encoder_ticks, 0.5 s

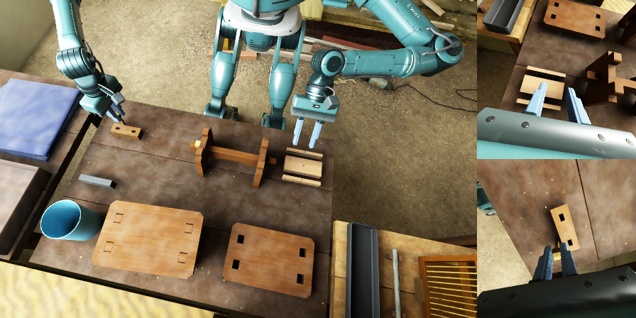R joints 75 68 -85 98 -95 80 -53, 450 -365 755, 1 4 -100, 99 -11 1, 15. L joints 59 58 -73 134 -146 83 74, 447 204 809, 64 1 -77, 0 -100 -1, 35. Torso joints 266. Base. Camera 792 72 1397, -40 -6 -92, -20 98 3
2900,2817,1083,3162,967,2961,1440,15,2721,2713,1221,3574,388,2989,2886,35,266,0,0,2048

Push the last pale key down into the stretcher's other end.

2954,2793,1116,3183,994,3048,1473,0,2721,2713,1221,3574,388,2989,2886,35,266,0,0,2048
